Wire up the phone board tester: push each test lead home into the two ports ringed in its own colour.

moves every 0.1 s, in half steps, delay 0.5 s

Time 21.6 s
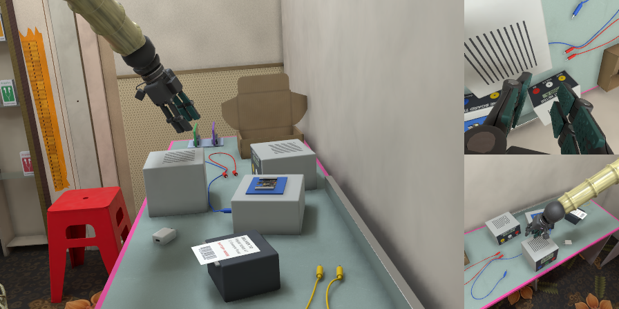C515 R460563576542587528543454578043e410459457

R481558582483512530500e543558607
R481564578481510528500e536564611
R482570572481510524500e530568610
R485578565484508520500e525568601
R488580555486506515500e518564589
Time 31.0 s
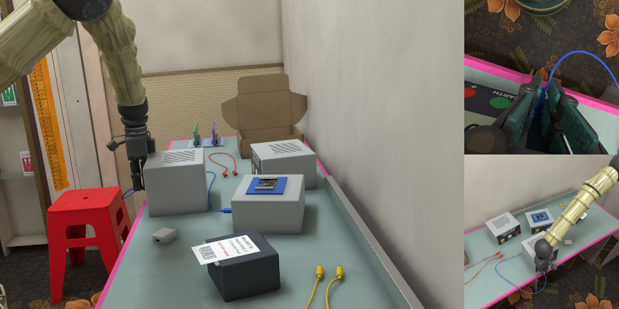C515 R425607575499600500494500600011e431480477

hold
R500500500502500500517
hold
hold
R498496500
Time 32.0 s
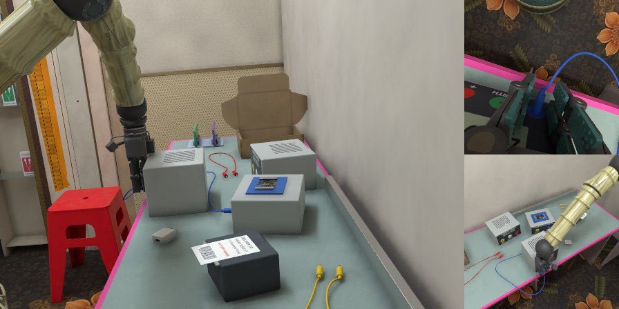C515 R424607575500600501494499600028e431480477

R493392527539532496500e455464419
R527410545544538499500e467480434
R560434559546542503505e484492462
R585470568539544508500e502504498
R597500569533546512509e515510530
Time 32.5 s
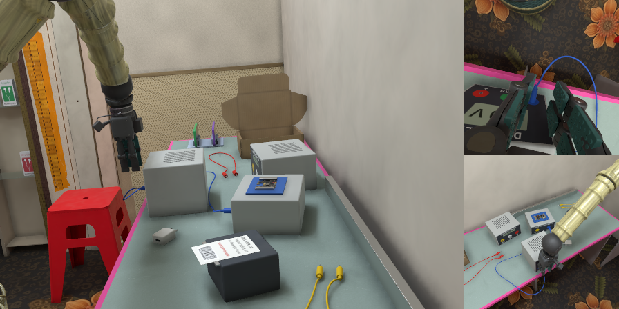C515 R418585576504599514507486599028e421469464

R599522565522546517500e524514553
R600534561514546520504e531518568
R600544557504548523500e533526580
R599550555495548526500e536536591
R597554553481546526500e539544607
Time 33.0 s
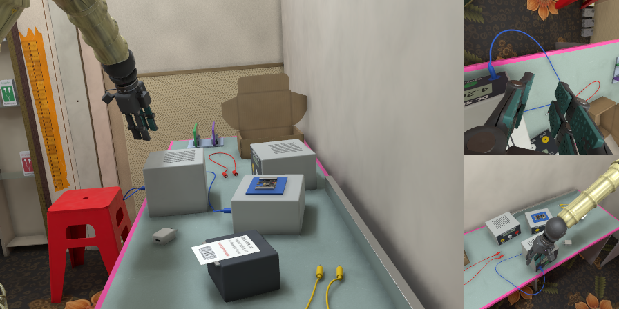C515 R434571592513588546545453576038e418467458

R595556551469544525500e534552627
R593562550461540524500e528560644
R589564550457536523503e523574655
R583562547462530518500e516580645
R574558542471524511500e511584624
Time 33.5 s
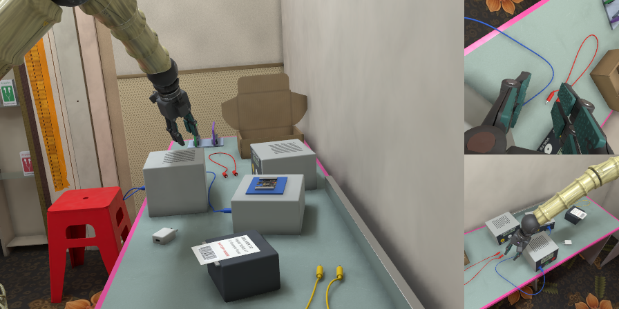C515 R464583608511593536585472545042e428476480

R557548532483516504500
R538536522492508501500
R519520512
hold
hold
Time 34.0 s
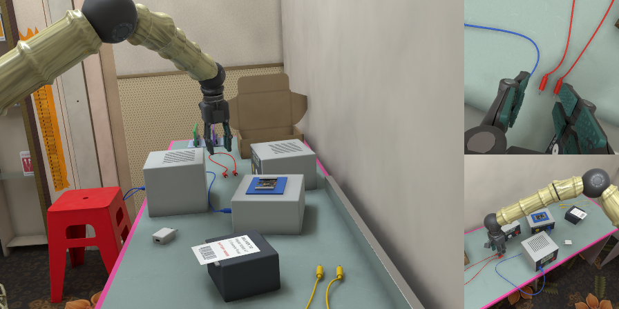C515 R485597619500600504597499524045e434496517

hold
hold
hold
R504518500498498500490
R508538501498496500483
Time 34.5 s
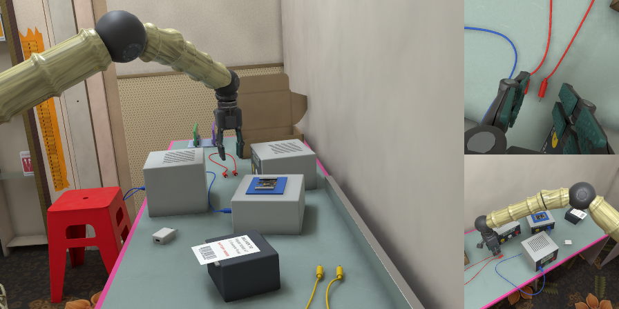C515 R490602623499600501598500521045e434503524

R508550503500496500500
R506548501500496498500e510528505
R502540500e510526503
R500532500
R500516500
R500504500
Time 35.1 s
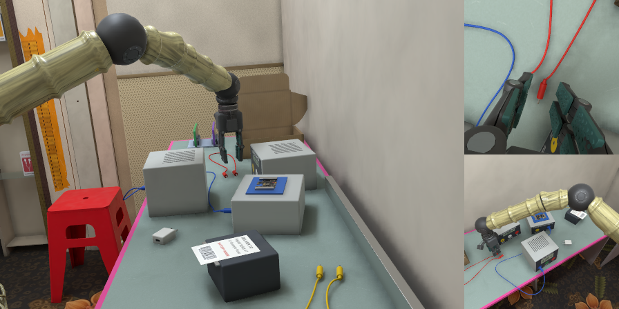C515 R491608623499600500597501523028e435507526

hold
hold
R500502500500500500472
hold
hold
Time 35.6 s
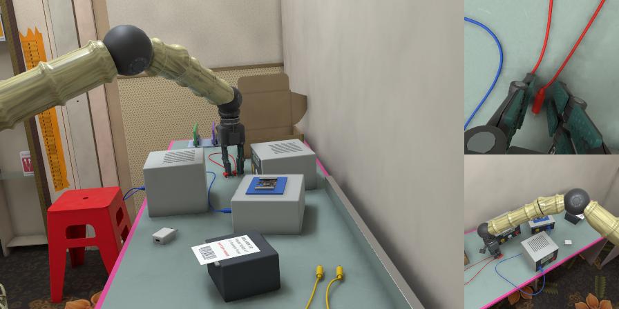C515 R491616623500600500597500524028e437511527

hold
hold
hold
hold
hold
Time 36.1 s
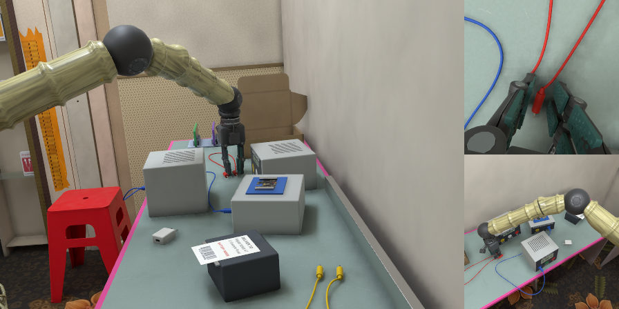C515 R491616623500600500597500524028e437511527

hold
R500492500
R500480500
R498466500
R498460500
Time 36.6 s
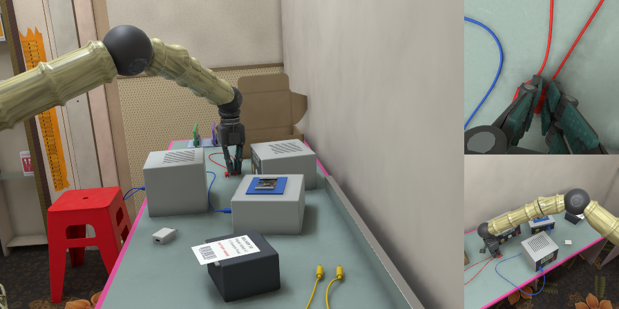C515 R492616623500600500597500524011e437511527

R500474500
R500492500
hold
hold
R497474492503490494500
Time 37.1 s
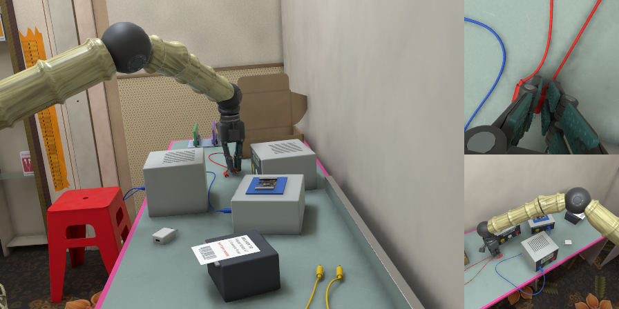C515 R491611623500600500597500524011e435507526

R494450477507480489500e498450449
R497436455515464477500e498426411
R501442438518450468500e493416384
R500452424512438463500e489426380
R501466416502430464500e489444382
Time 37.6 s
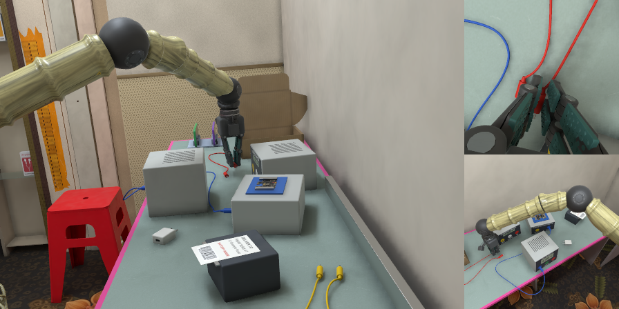C515 R491608623501600500597499525011e435504525

R504480406489422473500e500474389
R505492402475420485500e511502399
R504510408468426500500e521530418
R505522418466434512500e526546443
R504538426467442523500e532558461
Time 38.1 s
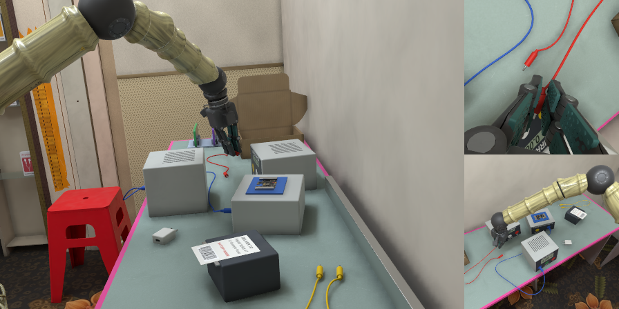C515 R491594607524596517572471563011e433485496

R502550430471448529500
R500552444479462526500
R500548462488476517500
R500528482495488508500
hold
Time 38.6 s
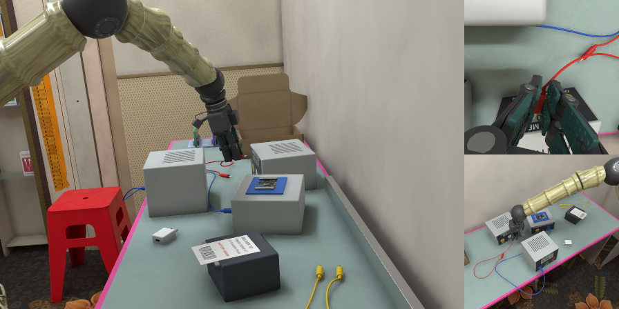C515 R492595582517598511512487599011e438493475

hold
hold
hold
hold
R498500502500500498500
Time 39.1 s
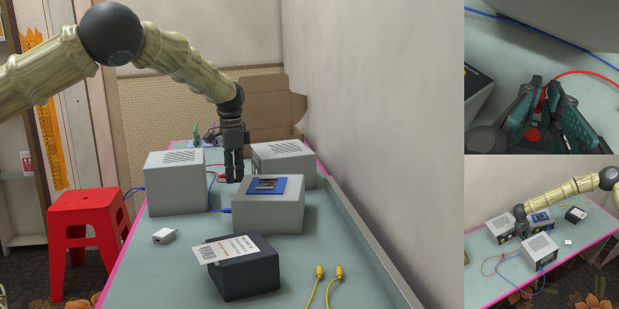C515 R493606571499600500486500599011e442501473

hold
hold
hold
R513502506
R527502511
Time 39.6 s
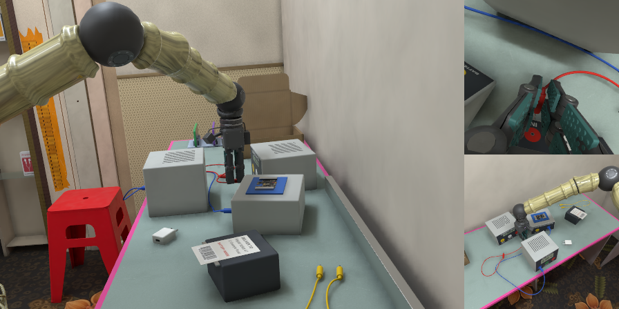C515 R492606571500600500486500599011e442501473

R531502511e508520517
R527502509500500500500
R515500506
hold
hold
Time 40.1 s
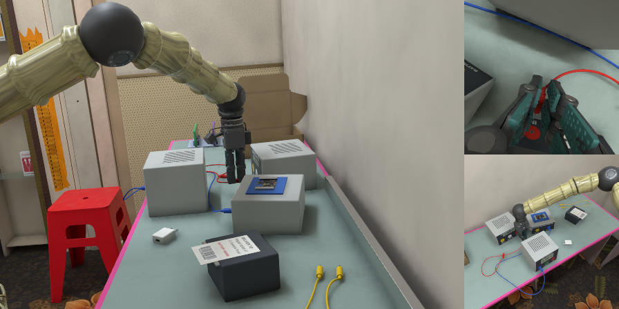C515 R495606572500600500486500599011e443502475

hold
R504502500
R508504501
R512506503
R514508504
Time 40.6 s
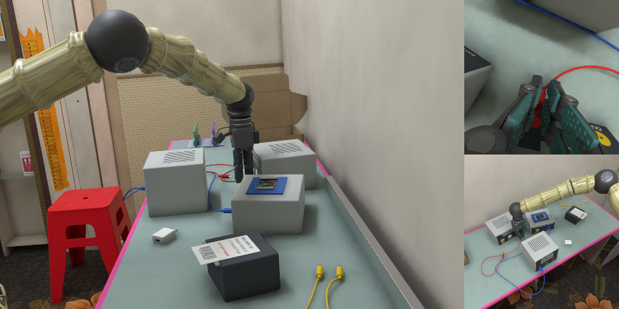C515 R499606574500600500486500599011e444505477

R516506502
R520504502
R524502503
R526502505
R524504505
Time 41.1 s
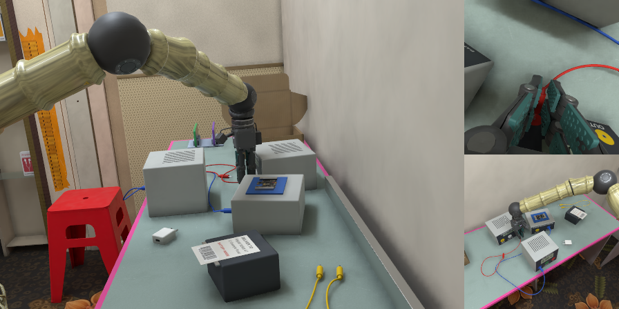C515 R501608574500600500486500599011e444506478

hold
hold
R504504500
R498504500
R496504500e501500490
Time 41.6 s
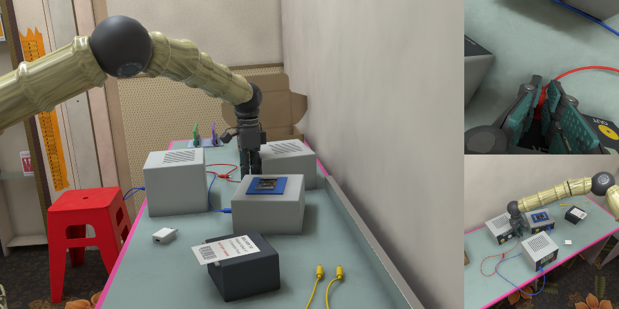C515 R504608574498600499486501599012e445508481

hold
hold
hold
R506502503
R512502503
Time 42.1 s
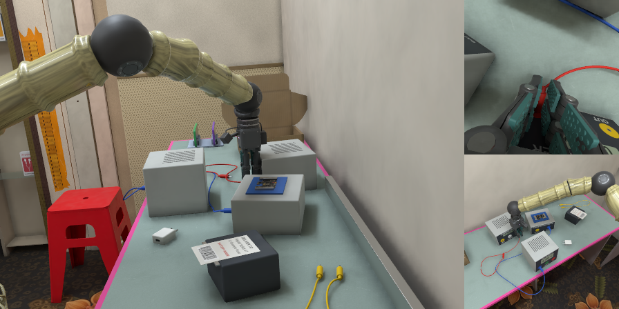C515 R504608574500600500487500599011e445507479

R514504504
hold
R512504501
hold
hold
hold
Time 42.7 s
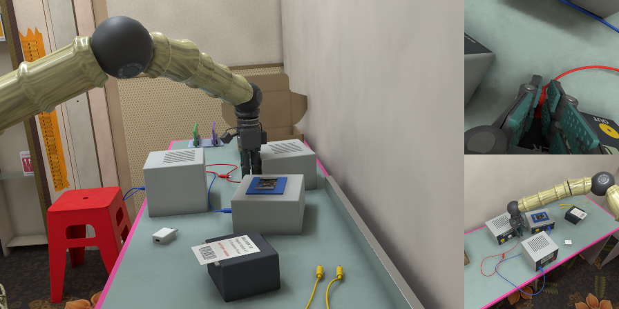C515 R504608574499600499486501599011e445508480

hold
R512504503
R514504504
hold
hold
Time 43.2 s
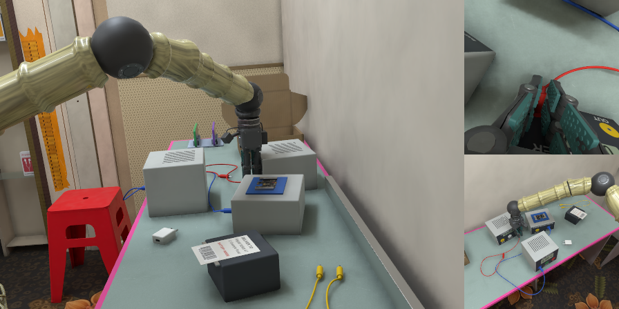C515 R505608574499600499486500599011e445508480

hold
hold
hold
hold
R504502500500500500517
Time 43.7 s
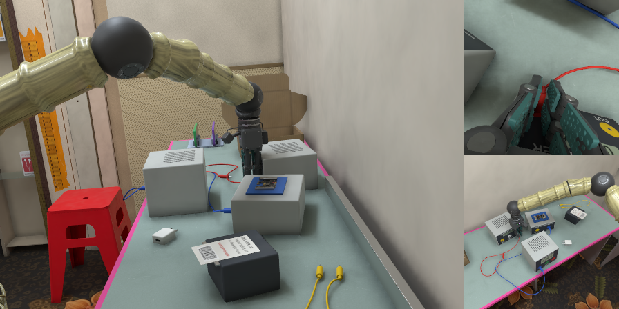C515 R505608575500600500486500599011e445508480

R500502500
hold
hold
hold
R498500500
hold
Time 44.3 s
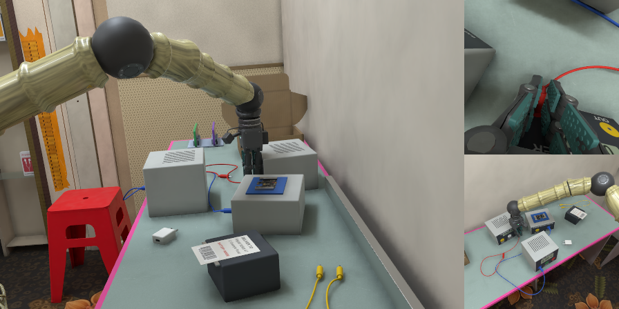C515 R506608575500600500486500599022e445508480

hold
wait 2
R489476505500502500500
R476454514502504498500
R468442531507510489500e483458492
R466446549512516481503e478452498
